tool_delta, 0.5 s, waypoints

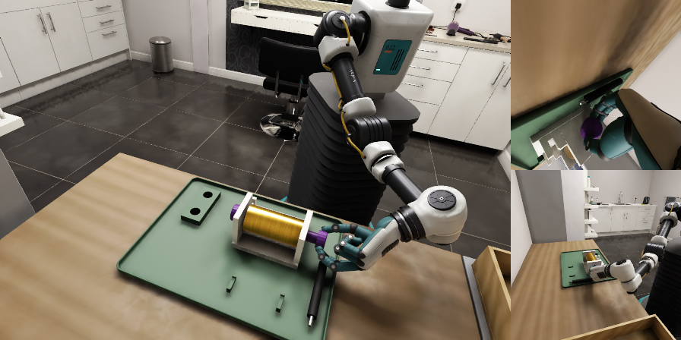R 178 475 394, -86 24 45, -29 50 -82, 29, tips 15 25 124, 23 69 125, 7 69 124, -10 43 56, -22 42 51. Base. Camera 538, 4 61 79, 100 -7 0

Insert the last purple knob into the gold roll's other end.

R498499509493499519485t499521494i498488497m500492497r500500500l501499501 B500500500
